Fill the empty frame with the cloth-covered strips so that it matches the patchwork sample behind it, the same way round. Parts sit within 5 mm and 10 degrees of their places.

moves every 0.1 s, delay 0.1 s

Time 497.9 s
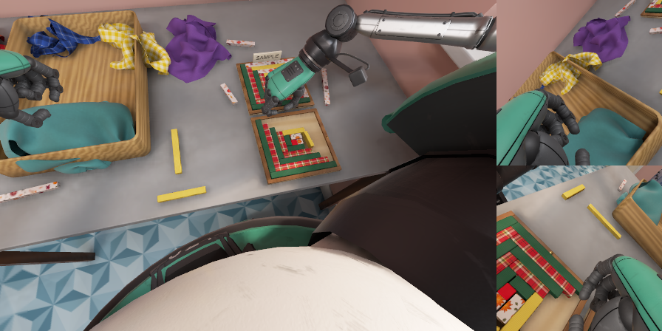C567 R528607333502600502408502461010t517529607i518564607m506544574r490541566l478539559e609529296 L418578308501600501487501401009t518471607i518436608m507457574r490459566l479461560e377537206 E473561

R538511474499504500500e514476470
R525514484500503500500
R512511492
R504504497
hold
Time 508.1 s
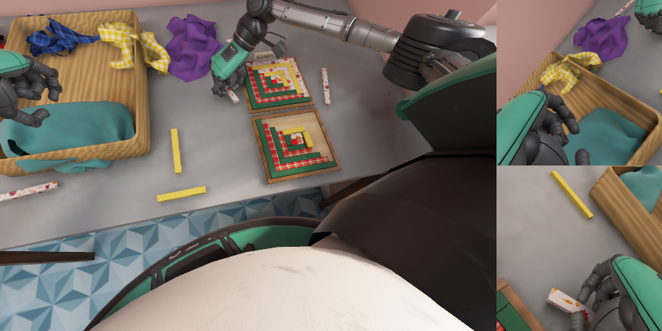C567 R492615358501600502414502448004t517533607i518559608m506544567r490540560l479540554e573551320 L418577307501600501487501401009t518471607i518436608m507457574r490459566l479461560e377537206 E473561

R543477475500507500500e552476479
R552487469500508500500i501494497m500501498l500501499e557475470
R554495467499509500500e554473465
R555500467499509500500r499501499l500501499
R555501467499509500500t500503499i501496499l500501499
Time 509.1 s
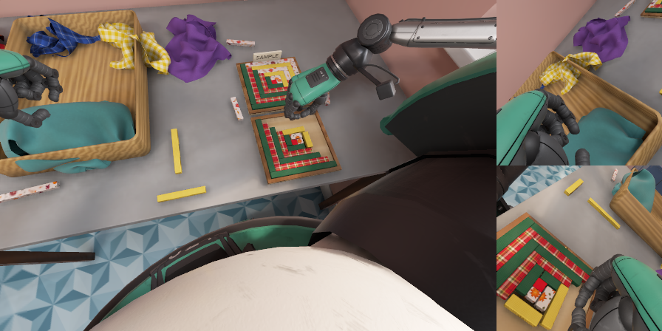C567 R540607329502600503404502474000t517538607i519552608m506543574r490540565l478539559e615520287 L418577307501600501487501401009t518471607i518436608m507457574r490459566l479461560e377537206 E473561

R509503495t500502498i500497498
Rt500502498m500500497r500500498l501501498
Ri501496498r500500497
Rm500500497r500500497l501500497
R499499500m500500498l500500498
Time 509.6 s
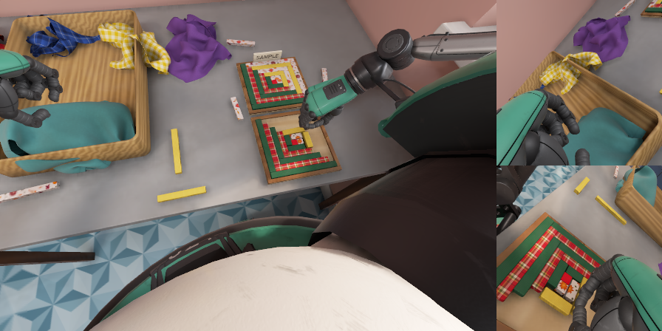C567 R547609325501600502403502477000t517540606i519551608m506544572r490540564l479540558e616515282 L418578307501600501487501401009t518471607i518436608m507457574r490459566l479461560e377537206 E473561

R488498504t501500499i500500499l500500499
R472495509500499500500t501494501i499506499m500500502r500500502l500500502
R454496515500498500500t500491500i498512500m500499503l500499502
R443497519500498500500t500491500m500499503l500500502
R436499522500498500500m500500502r500500502l500500502
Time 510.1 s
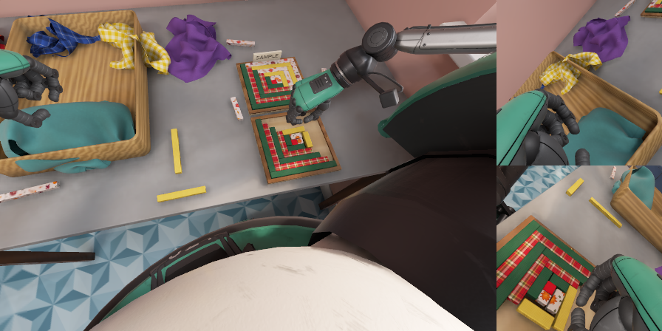C567 R537608329502600502403502476000t518535607i519557607m507543572r490540564l479539558e614521289 L418577307500600501487501401009t518471607i518436608m507457574r490459566l479461560e377537206 E473561

R435499522500498500500i500502500
R438504520500498500500i500501500
R444509518
R458515513501499500500
R475519508
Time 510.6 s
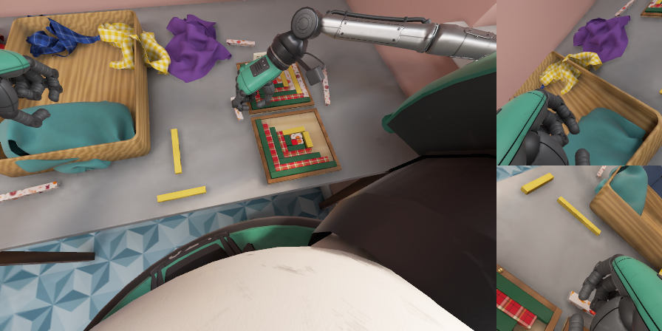C567 R505609339502600500404502472009t518530606i518564608m507543574r490540566l479539560e597542308 L418577307500600501487501401009t518471607i518436608m507457574r490459566l479461560e377537206 E473561

R489515504
R497507501
hold
hold
R499500499493499498500e493500505
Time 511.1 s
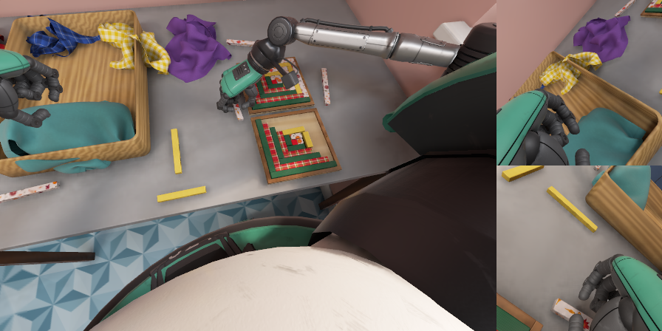C567 R498615342502600501404502472009t518530606i518564608m507543574r490540566l479539560e591548311 L418577307500600501487501401009t518471607i518436608m507457574r490459566l479461560e377537206 E473561

R498501498486499496500
R496501498481498494500
R495503497479498493500
R495502497481499494500
R497503497486499496500
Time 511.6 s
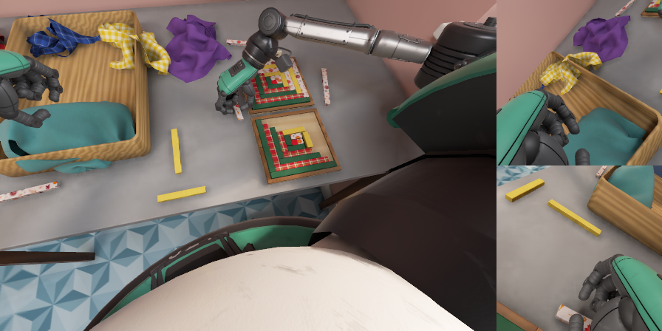C567 R497615340509597478405502469009t518530606i518564608m507543574r490540566l479539560e582551316 L418578307500600501487501401009t518471607i518436608m507457574r490459566l479461560e377537206 E473561

R499505498493499498500
R500507499
R500507499
R500506500
hold
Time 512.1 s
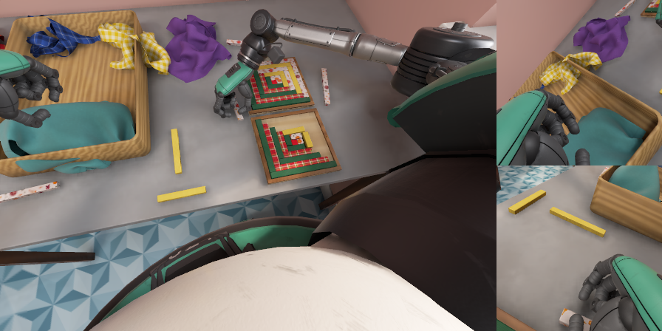C567 R497618338513593465405501468009t518530606i518564608m507543574r490540566l479539560e576554317 L418578307500600501487501401009t518471607i518436608m507457574r490459566l479461560e377537206 E473561

hold
Rt499500501
Rt498500501
R500502499500501500500
R500499499500505500500
R502496499500508500500
R507497499500506500500
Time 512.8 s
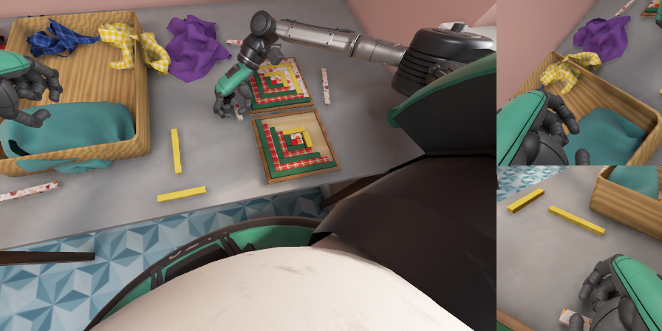C566 R496618339512593465405502470009t518530606i518564608m507543574r490540566l479539560e577554317 L418578307500600501487501401009t518471607i518436608m507457574r490459566l479461560e377537206 E473561

R512499499
R509502499t501500500
R504504499t501503500i500497500
R500504499t501505500i501495500
R500503500i500495500
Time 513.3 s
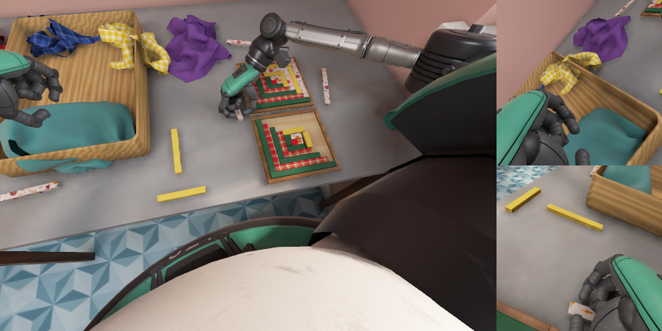C567 R500618338510593465403502475008t517530607i518563608m507543574r490540566l479539560e581553315 L418578307500600501487501401009t518471607i518436608m507457574r490459566l479461560e377537206 E473561

Ri501495500
Rt499498499i500499499
Rt500501498i501497497m500500499r500500499l500500499
Rt500504497i501495496m500500497r500500497l500500497
Ri501494497l501500497
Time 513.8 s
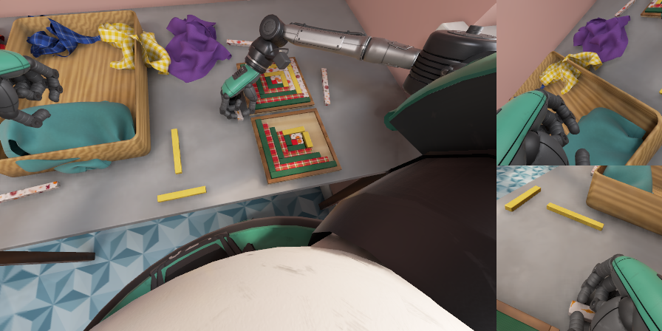C566 R500619338511593465403502475004t518533606i518560608m507543574r490540566l479539560e581553315 L418578307501600501487501401009t518471607i518436608m507457574r490459566l479461560e377537206 E473561

Ri500495498m500500497r500500497
Ri501494498m500500497r500500497l501501498
R500497500t499502499i501496498m500500497l501500498
R501492499m500500497r500500497l500500498
R506480497t499501499i500497498m500500497l500500498
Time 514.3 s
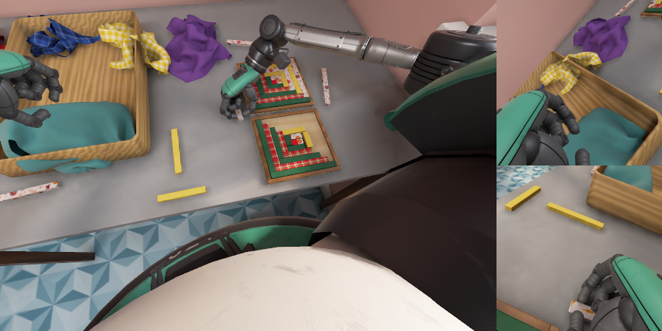C567 R500619338511593465403502475003t518533606i518560608m507543569r491540561l479540555e581553315 L418578307500600501487501401009t518471607i518436608m507457574r490459566l479461560e377537206 E473561

R515472494m500501498r499501498e519482496
R531471488499501500500i500498499l500501499
R546478481i501497499r499502500
R556488476499501500500t500502498i501496498r500502499
R559495475t500503498m500500499l500501499
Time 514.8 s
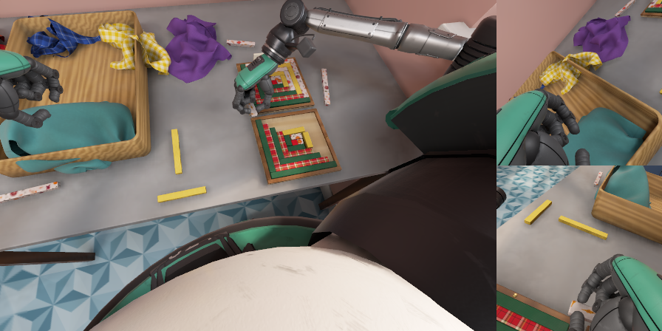C566 R511608333510593465403502476004t518533606i518560608m507544566r490541559l479540553e594544310 L418578307501600501487501401009t518471607i518436608m507457574r490459566l479461560e378537206 E473561

R560499475499501500500i501495497m500500498r500501498
R560501475t500504498i501494497l500501498
R557505476m500501498
R551510479t500506498i501493497r500501499
R537515484499501499500
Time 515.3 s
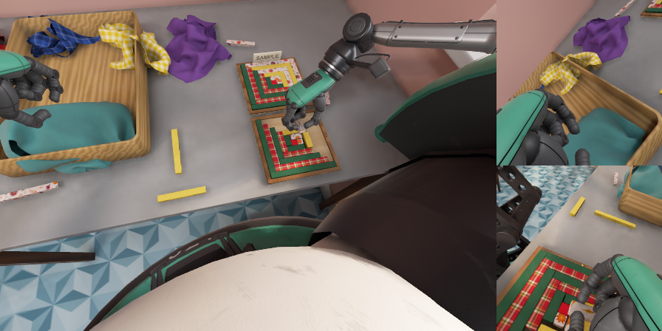C566 R541607321510593464403501478004t518533606i519559608m507545564r490543557l478542551e611526294 L418578307501600501487501401009t518471607i518436608m507457574r490459566l479461560e377537206 E473561

R523517491t500504498i501495498
R510512496t500503498i500497499m500499501r500500501l500500501
R503505499m500499502r500499502l501499502
Rm500499503
Rr500499502
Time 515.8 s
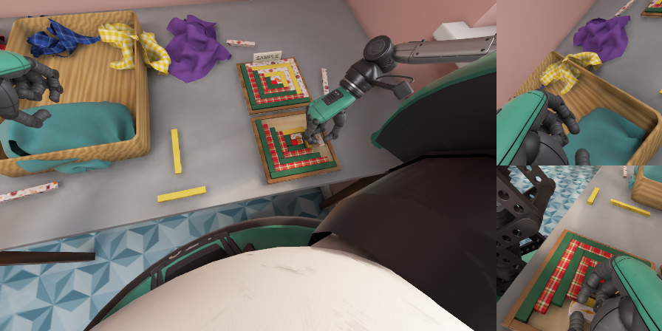C567 R552613316510593464402502478004t518533607i518559608m507545564r490543557l478542552e613522290 L418578307501600501487501401009t518471607i518436608m507457574r490459566l479461560e377537206 E473561

R500500500
R499504499501499500500
R498509499
R499509499
R499507499
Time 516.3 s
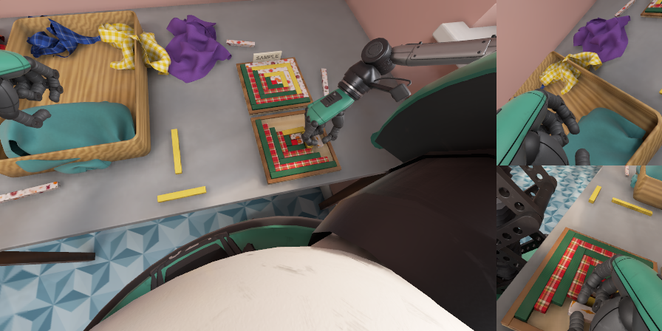C566 R551615316510593464403502478004t518533606i518559608m507544566r490542559l479541553e613523290 L418578307500600501487501401009t518471607i518436608m507457574r490459566l479461560e377537206 E473561

R496503494
R493501490t500502499m500500501l500500501
R495500492t500501500i500499500l500500501
R498499496t500499500i500501501m500500499l500500499
Ri500502501m500500499l500500499
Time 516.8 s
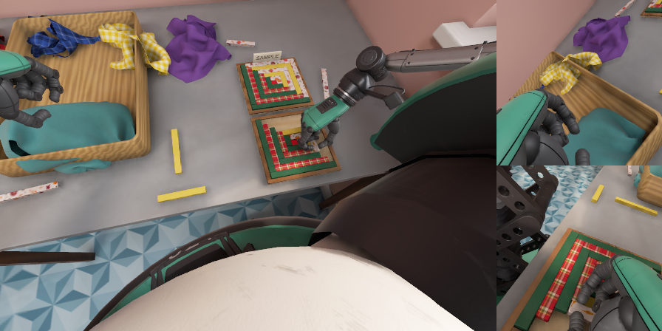C566 R549617313510593464403502478004t518533607i518559608m507544567r490542559l479541554e613523291 L418578307500600501487501401009t518471607i518436608m507457574r490459566l479461560e377537206 E473561

R500499500t500498500i500503500
Rt500497500i499504500
Ri499504500m500500501l500500501
Rt500499500m500500504r500499503l500500502
Ri500501499m500500506r500499505l500500503
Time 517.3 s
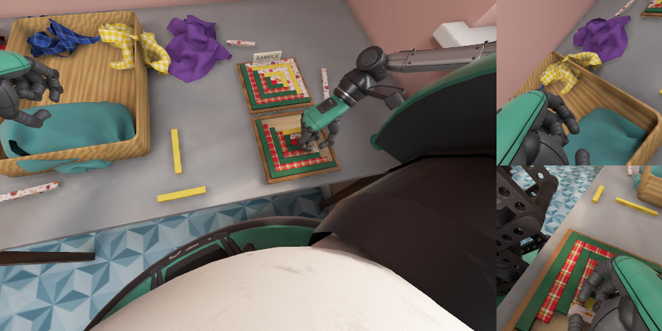C566 R549617313510593464403502478009t518529607i518563609m507544566r490542559l478541553e613523291 L418578307500600501487501401009t518471607i518436608m507457574r490459566l479461560e377537206 E473561

Rm500500506l500500503
R500497500t499500500r500499503
R499492502500501501500m500500502r500500502l500500502
R495484510501505501500r500500502
R490479521502511500500m499500501l501498503
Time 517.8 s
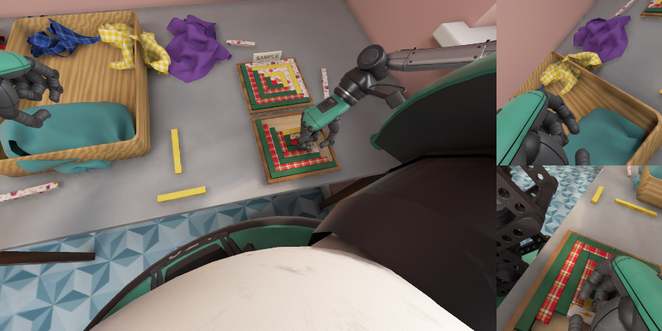C566 R549615313510593464402502478010t518529607i518564608m507544573r490540565l478541557e613523290 L418578307500600501487501401009t518471607i518436608m507457574r490459566l479461560e377537206 E473561

R483481537504519500500
R477488550506526500500m500500501l501499501
R474495556506529500500
R473499557507530499500
R472500558507531498500
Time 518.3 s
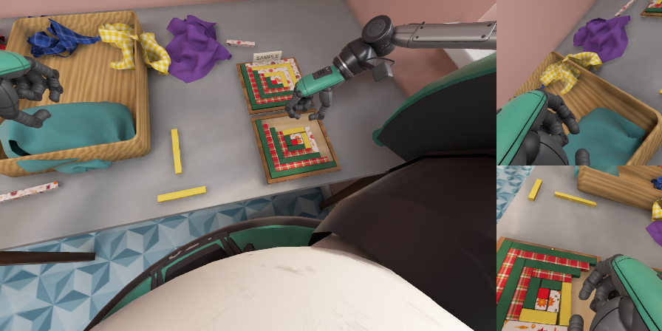C566 R540608333498595470401502512010t517529607i518564608m506544574r490541566l479539560e612523292 L418578307500600501487501401009t518471607i518436608m507457574r490459566l479461560e377537206 E473561

R471499558507531498500
R470499558507530498500
R470499558507530497500
R470500557507530496500e476524525
R470499558506530495500e470521529
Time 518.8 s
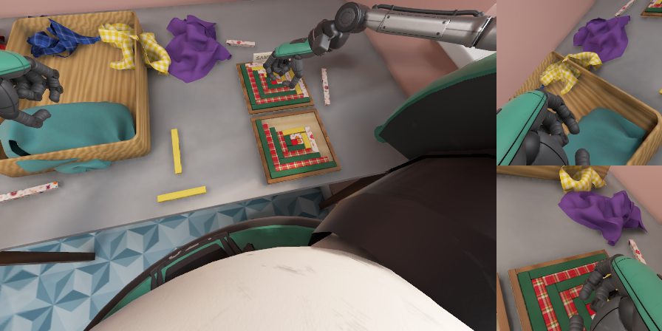C566 R525608363490598482421503561010t517529607i518564608m506544574r490541566l479539559e606535300 L418578307500600501487501401009t518471607i518436608m507457574r490459566l479461560e377537206 E473561

R470499558506530494500
R470500559505531493500
R469500559505531493500
R469500559504531493500
R471505556504529493500
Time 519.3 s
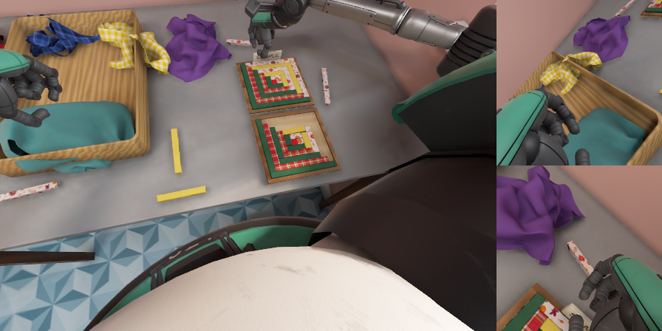C567 R511607392493600494463503593010t517529607i518564608m506544574r490541566l479539559e585546316 L418577307500600501487501401009t518471607i518436608m507457574r490459566l479461560e377537206 E473561

R474511549503526493500
R481517534502518495500
R489519520502511496500
R497514509
hold
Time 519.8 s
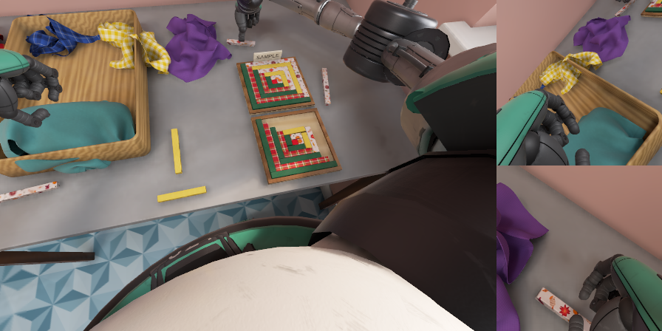C567 R501613414500600497501503600010t517529607i518564608m506544574r490541566l479539559e554551324 L418577307500600501487501401009t518471607i518436608m507457574r490459566l479461560e378537206 E473561

hold
hold
R501504497500502501500
R501507495500504502500
R501508496
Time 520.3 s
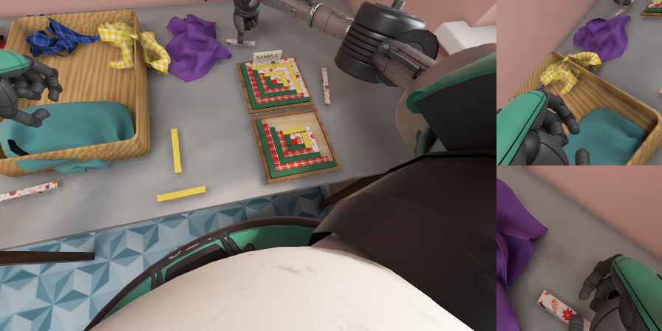C567 R500615414500600498503502600010t517529607i518564608m506544574r490541566l479539559e552552324 L418577307500600501487501401009t518471607i518436608m507457574r490459566l479461560e377537206 E473561

R500505499
R500505500
R500505500t500503500i500497500
R500504500t500505500i500495500
R500502500
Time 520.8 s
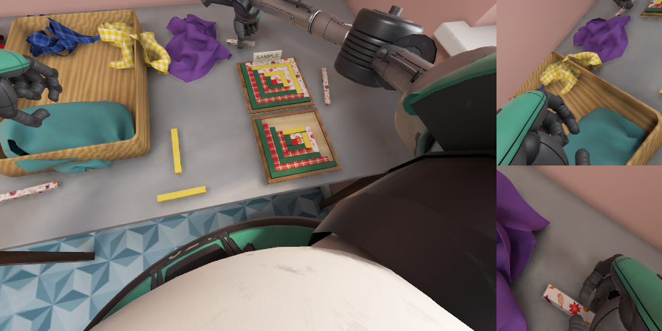C567 R500618413499600498505502600009t517530607i518564608m506544574r490541566l479539559e552553324 L418577307500600501487501401009t518471607i518436608m507457574r490459566l479461560e377537206 E473561

Rt500503500i500495500
Rt500497500i500499500
Rt501500498i501497498m500500499r500500499
Rt501502498i501497498m500500497r500500497l500500498
hold
Rt500504499i500496499m500500497r500500497l500500497
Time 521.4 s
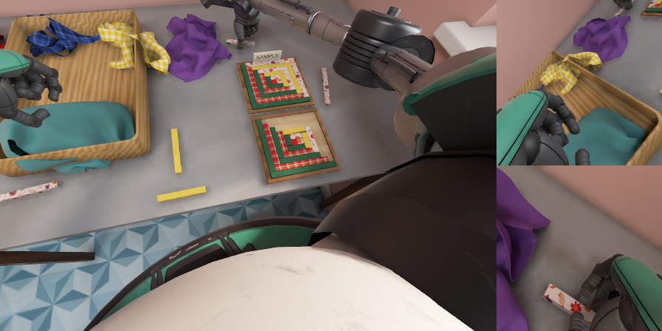C567 R500619413499600498505502600004t518532606i519559607m507544573r490541565l479539559e552553324 L418577307500600501487501401009t518471607i518436608m507457574r490459566l479461560e377537206 E473561

Rt500504498i501494498m500500497r500500497
R500497500t500505498m500500497r500500497l501501498
R501492499t500506497i501493496m500500497r500500497l501501498e504493502
R502479496500496500500e515489503
R505467492500490500500t500507497m500500497r500500497l500500498
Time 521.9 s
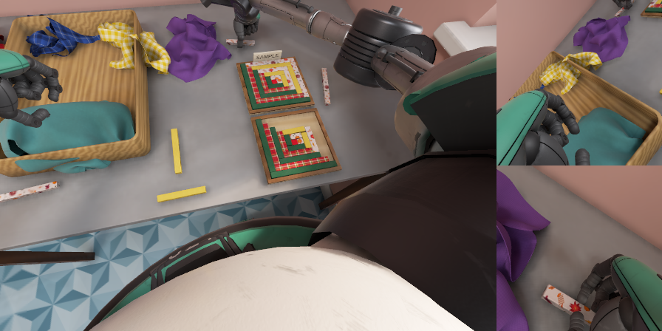C567 R500618413499600498505502600004t518533607i519559608m507544568r490540561l479540555e552553324 L418577307501600501487501401009t518471607i518436608m507457574r490459566l479461560e377537206 E473561

R510461480499476500500
R515462469499463500500i501493497m500500497r499501498l500500498
R519473462499455500500
R519484460499453500500
R519493460498452500500m500501499r500501499l500501499
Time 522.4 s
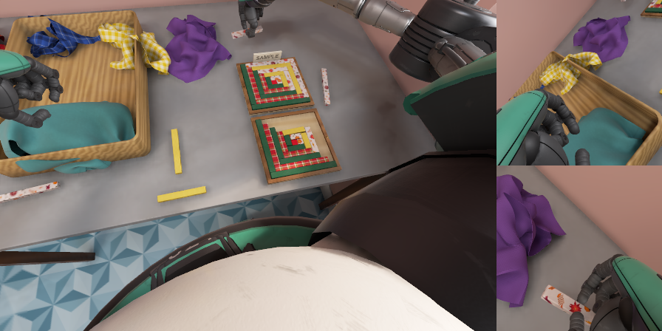C566 R505601402501600498460502592004t517533607i518559608m507544564r490541557l479540552e575546321 L418578307501600501487501401009t518471607i518436608m507457574r490459566l479461560e377537206 E473561

R518497461498452501500
R519500461498452501500
R519500461499452501500r500501499l500501499
R518499461499452501500
R518500461498452501500
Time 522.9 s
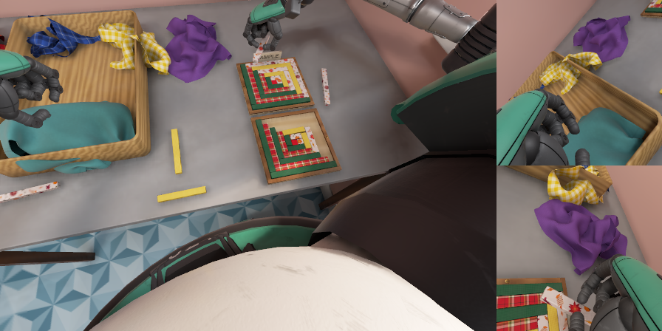C567 R515600382503600499405503532004t517533607i518559608m507545563r490542556l478541551e590543313 L418578307501600501487501401009t518471607i518436608m507457574r490459566l479461560e377537206 E473561

R518500461498452500500e502498499
R518500460498452500500e500498501
R518499460498451500500e499499501
R518500460498451500500e498501501
R518500460498452500500e499500501
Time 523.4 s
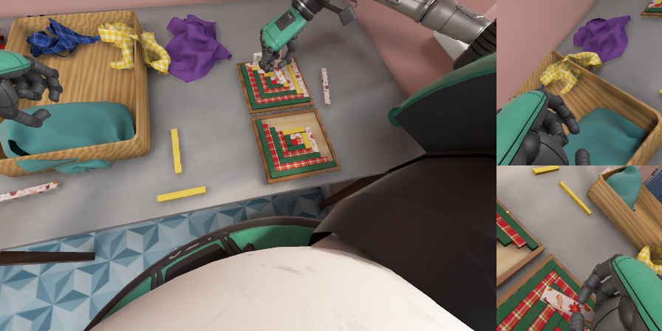C567 R524600362503600501413503450004t517533607i518559608m507545563r490543556l478542551e593542312 L418578307501600501487501401009t518471607i518436608m507457574r490459566l479461560e377537206 E473561

R518500460499452500500
R518501460499452500500
R517505461499452499500
R517515463498455499500
R515525467498460499500
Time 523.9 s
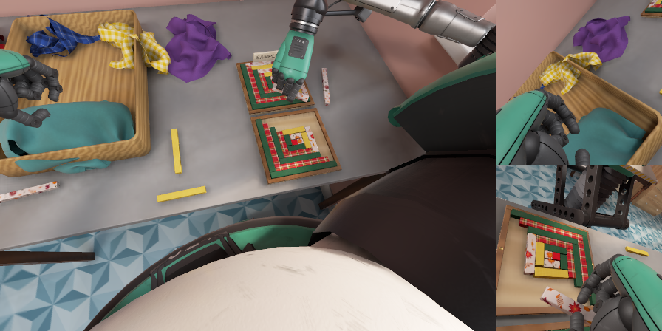C567 R533601342501600503479503402004t517533607i518559608m507545563r490543556l478542551e594542311 L418577307500600501487501401009t518471607i518436608m507457574r490459566l479461560e377537206 E473561

R510530476499473499500
R505527487500485500500
R502516495
hold
hold
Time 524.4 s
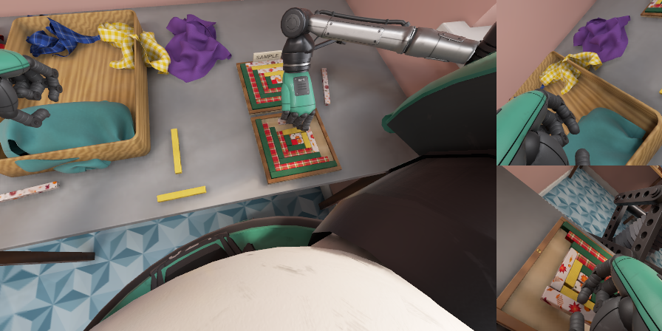C567 R537613331501600503521503402004t517533607i518559608m507545563r490543556l478542551e594545310 L418577307500600501487501401009t518471607i518436608m507457574r490459566l479461560e377537206 E473561

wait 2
R500505500500502499500
R500510499500504499500
R500510499500504499500
R500507499
R498503496
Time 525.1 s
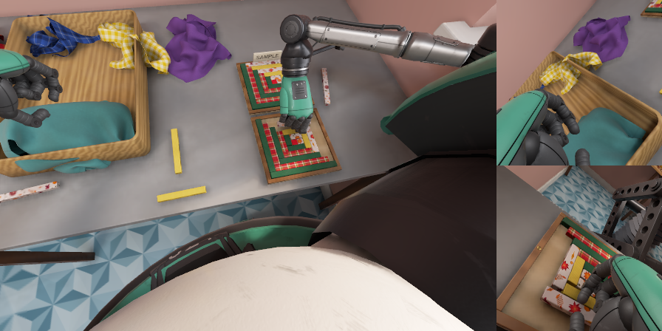C567 R537616331502600503517502401004t517533607i518559608m507545563r490543556l478542551e594546310 L418577307500600501487501401009t518471607i518436608m507457574r490459566l479461560e377537206 E473561

R497501492t501505497i501495497
R497500493t500502499i500498499
Rt500499500i500501500
R500499500
Rt500498500i500503500
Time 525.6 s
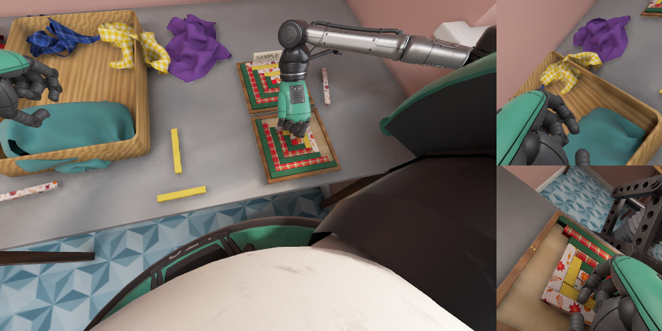C567 R536616329502600503516502401004t517532607i518559608m507545563r490543556l478542551e594547309 L418577307500600501487501401009t518471607i518436608m507457574r490459566l479461560e377537206 E473561

Rt500497500i499504501
Ri499505500m500499505r500500503l500498504
Rt500499500m500498507r500499504l500499503
Rm500499507r500499503l501498505
Rm500500505r500497504l501500503
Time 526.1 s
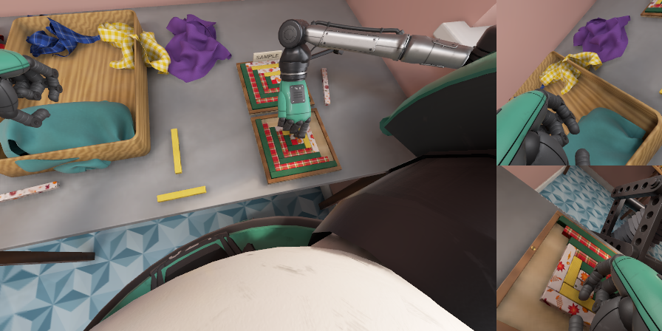C567 R536616329502600503516502401010t517529607i518564608m507543567r490542559l478540553e594547309 L418577307500600501487501401009t518471607i518436608m507457574r490459566l479461560e377537206 E473561

R500496500t500501499m500501504r500498504l500500503
R498492499l500500503
R491484494i500499500r500500502l500500502
R482479487500500499500r500500502e495496506
R467481477500499498500l501500501
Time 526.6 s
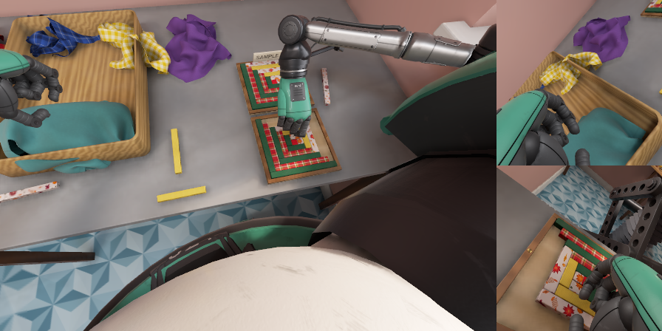C567 R535613329502600503516502401010t517530606i517565608m507544573r490540564l478540558e594546310 L418577307500600501487501401009t518471607i518436608m507457574r490459566l479461560e377537206 E473561

R455487469500499497500m500500501r500500502
R448494464500498497500r500501501
R448498464500499496500l500499501
R448500464501499497500
R448500464501499497500
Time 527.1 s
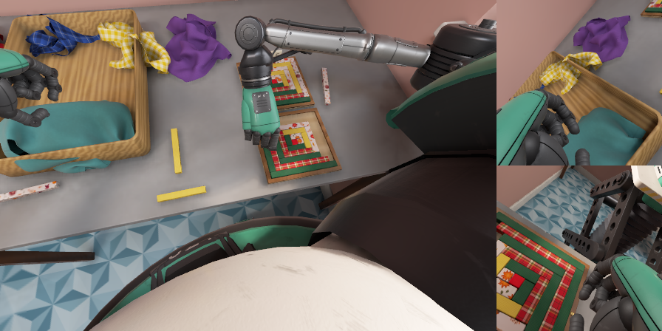C567 R514607314508600503519502402009t517530606i518564608m507544574r490540566l479539559e581552316 L418577307500600501487501401009t518471607i518436608m507457574r490459566l479461560e377537206 E473561

R448499463501498497500e448516508
R448500463500499497500e445514505
R448500464500499497500e443512501
R448502464501499497500
R451505466501499498500
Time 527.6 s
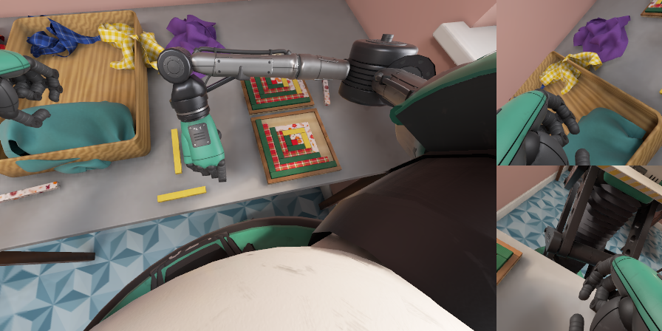C567 R487608295514599505521502402009t517530606i518564608m507544574r490540566l479539560e553561320 L418578307500600501487501401009t518471607i518436608m507457574r490459566l479461560e377537206 E473561

R457511470501499498500
R470517479
R483519487500499500500
R494513495
hold
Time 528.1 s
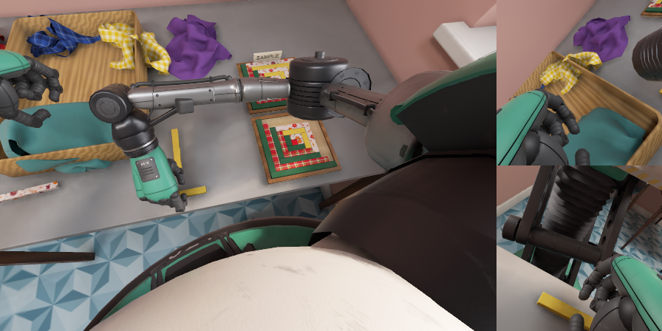C566 R468614283519598506523502403009t517530606i518564608m507544574r490540566l479539560e531566314 L418578307500600501487501401009t518471607i518436608m507457574r490459566l479461560e378537206 E473561

hold
hold
R500505500
R500510499
R500510499
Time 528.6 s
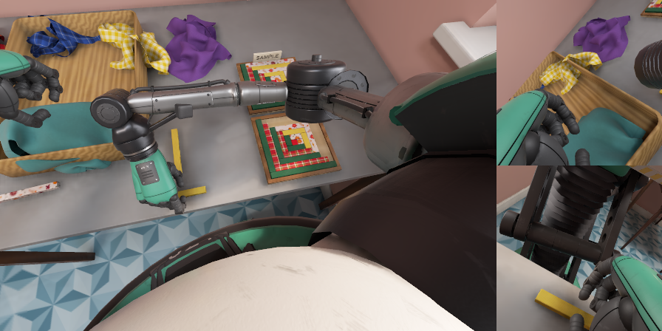C567 R468616282518598506523502403009t517530606i518564608m507544574r490540566l479539560e531567314 L418578307500600501487501401009t518471607i518436608m507457574r490459566l479461560e377537206 E473561

R500506500t500502500i500497499
R500504500t501505500i501495500
Rt500504500i500495500
R500501500t500503500i501495500
Rt500498499i500499499
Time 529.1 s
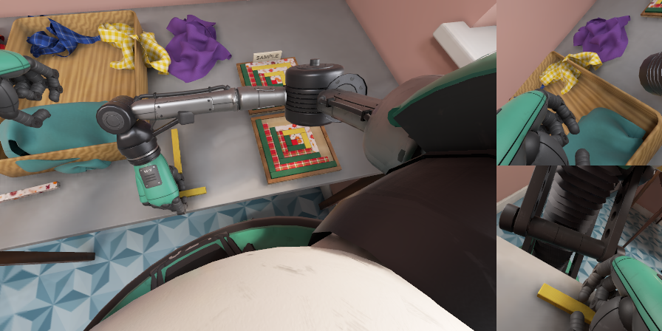C567 R468620282518598506523502403004t518533606i518560608m507544574r490540566l479539560e531568313 L418578307500600501487501401009t518471607i518436608m507457574r490459566l479461560e377537206 E473561

Rt500501498i500497498m500500499r500500499l500500499
Rt501504497i501495497m500500497r500500497l501500497
Rt501505498
Rt500506498i501494498m500500497r500500497l501501497
R500499500m500500497r500500497l501500497
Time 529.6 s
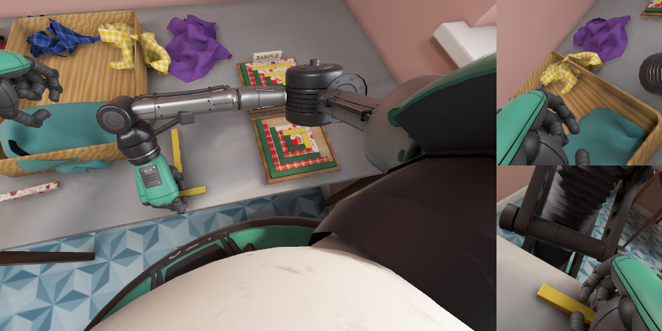C567 R468620282518598506523502403004t518533606i518559608m507544572r490540563l479539557e531568313 L418578307501600501487501401009t518471607i518436608m507457574r490459566l479461560e377537206 E473561

R500496500t500506497i501494497m500500497r500500497l500500498
R501492500501501500500m500500497r500500497l500500498
R506481503501503500500
R513472507500507500500m500500497r500501497l500501498
R529470515500515500500e542490515
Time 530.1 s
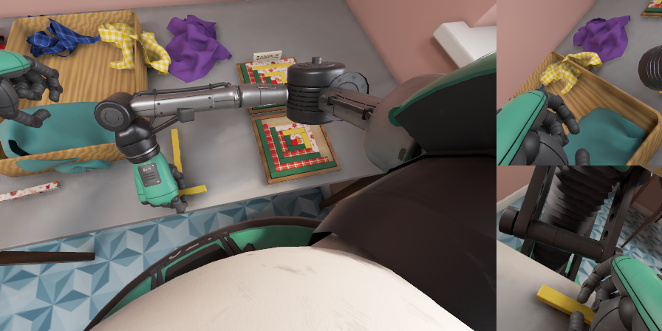C567 R469616282518598507521503402004t518533606i518559608m507544567r491540559l479539554e532567314 L418578307501600501487501401009t518471607i518436608m507457574r490459566l479461560e378537206 E473561

R544476521500524500500m500500497l500501498e565489514
R555486526499529499500r499501499
R558495528499530499500
R558500528499531499500m500501499r499501499l500501499
R558500527500531500500
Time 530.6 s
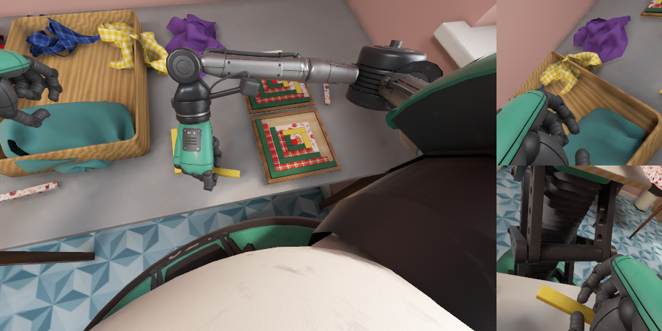C567 R490606293519598499482503402004t518533606i518559608m507544564r490542557l478541552e564561318 L418577307501600501487501401009t518471607i518436608m507457574r490459566l479461560e377537206 E473561

R559500527500531499500
R559500528500531499500
R559501528499530499500
R559500528500530500500
R559500528500531500500
